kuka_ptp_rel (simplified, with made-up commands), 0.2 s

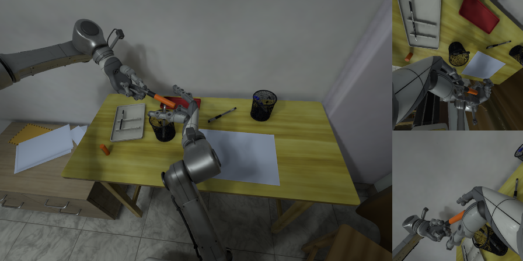R joints 9 8 -29 118 -4 -30 110, 615 -14 226, 41 91 9, 91 -40 -5, 104, tips 9 -9 133, 25 110 136, 7 112 135, -10 42 73. L joints 75 43 -80 54 -38 87 -97, 650 65 235, -47 -88 -6, 6 -10 99, 3, tips 17 -41 133, 26 -58 135, 7 -61 135, -11 -47 60. Torso joints 651. Base. Camera 199 -199 627, 61 14 -78, 16 -99 -6

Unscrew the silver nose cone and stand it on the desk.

R: GRIP(96.8)
R: SET_thumb({thumb_x 1.3, thumb_y 5.9, thumb_z -0.1})
R: SET_index({index_x -0.1, index_y -4.9, index_z -0.1})
R: SET_middle({middle_x -0.1, middle_y -5.3, middle_z 0.1})
R: SET_ring({ring_x -1.0, ring_y 0.5, ring_z -1.1})
L: GRIP(0.0)
